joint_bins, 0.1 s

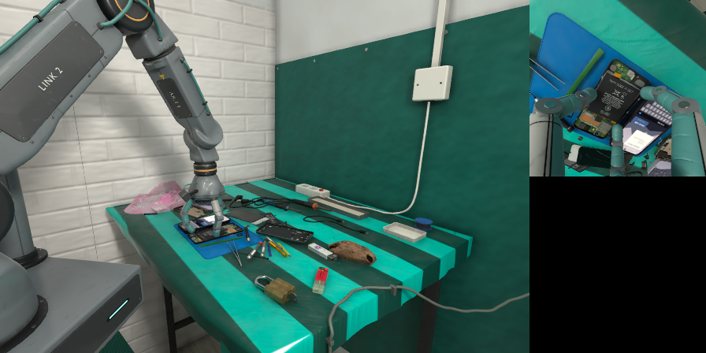R joints -70 36 111 -10 39 -77, 221 438 773, 0 0 -100, -74 68 0, 71, tips 0 -42 146, 39 22 146, -38 22 146. Torso joints 406. Camera 497 -234 1077, -17 96 -22, 99 17 -1

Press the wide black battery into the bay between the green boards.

128 128 128 128 128 128 136 128 129 128 127 128 128 128 128 128 128
